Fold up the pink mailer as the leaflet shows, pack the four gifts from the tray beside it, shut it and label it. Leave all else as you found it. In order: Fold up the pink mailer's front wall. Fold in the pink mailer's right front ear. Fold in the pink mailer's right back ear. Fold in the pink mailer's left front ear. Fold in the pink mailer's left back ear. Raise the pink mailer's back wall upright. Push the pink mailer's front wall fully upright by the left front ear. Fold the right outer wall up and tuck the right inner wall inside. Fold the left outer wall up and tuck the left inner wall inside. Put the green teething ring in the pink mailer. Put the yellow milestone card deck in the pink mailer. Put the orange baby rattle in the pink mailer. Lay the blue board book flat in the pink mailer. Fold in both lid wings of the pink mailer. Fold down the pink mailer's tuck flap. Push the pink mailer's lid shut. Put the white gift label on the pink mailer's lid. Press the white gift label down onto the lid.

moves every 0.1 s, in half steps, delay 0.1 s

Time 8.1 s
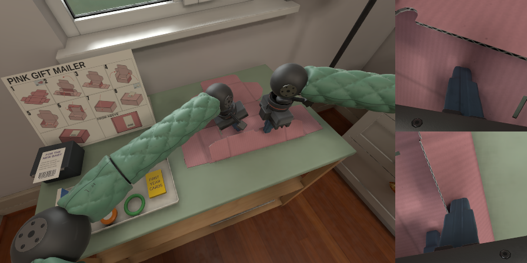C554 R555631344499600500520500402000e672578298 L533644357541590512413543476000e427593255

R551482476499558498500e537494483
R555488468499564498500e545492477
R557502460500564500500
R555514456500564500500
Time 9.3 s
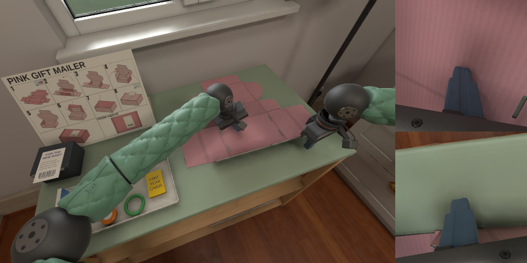C554 R590640332500600500408500462000e704580280 L533644357541590511413543476000e426593255

R509482568
R479468574
R457466569
R437474549
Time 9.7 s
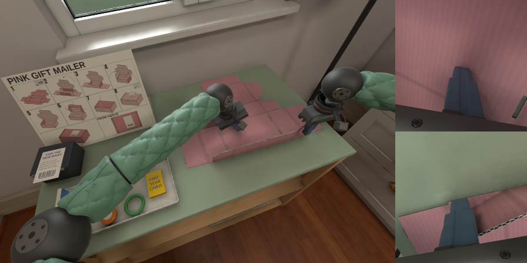C554 R590636346500600499404499473000e701579282 L533644357541590512413543476000e426593255

R421480529e421490550
R412490506
R411500485
R426518461
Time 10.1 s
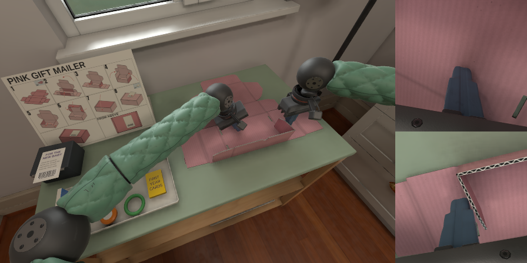C554 R573634351500600499404500473000e686577291 L533644357541590512413543476000e426593255

R442524445
R465522447
R484518458e495510503
R494512473
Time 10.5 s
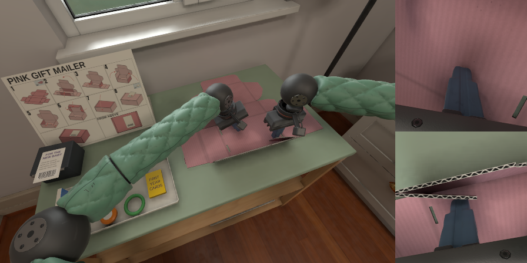C554 R562639341500600500404500473000e680579294 L533644357541590512413543476000e426593255

R498504489
R499500513
R501494538
R506488563
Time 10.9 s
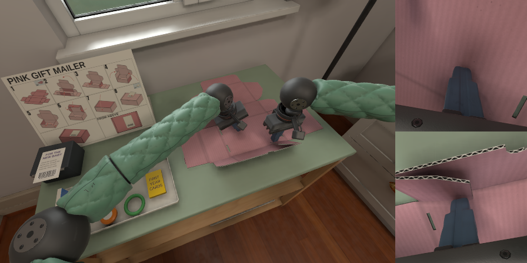C554 R562640341500600500404500472000e680579295 L533644357541590512413543476000e426592255

R512486579
R525486584e476500511
R537488584e481496508
R548490576
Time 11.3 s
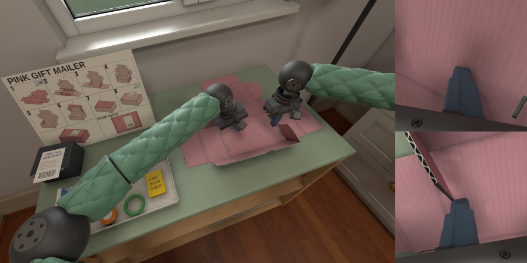C554 R566637358500600499404500473000e676579296 L533644357541590511413543476000e426592255

R556494573
R554496574
R547506574
R540514579e468512517
